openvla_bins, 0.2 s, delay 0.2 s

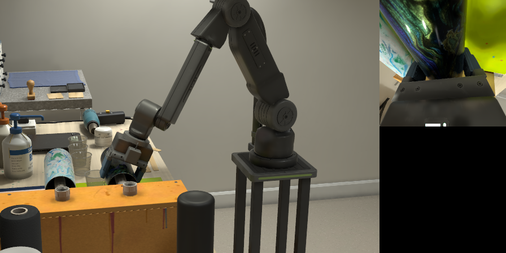R -180 129 1609, -41 89 18, 89 35 30, 74. Camera 1502, 1 -96 -28

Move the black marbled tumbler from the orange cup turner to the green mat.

123 121 150 128 128 128 175
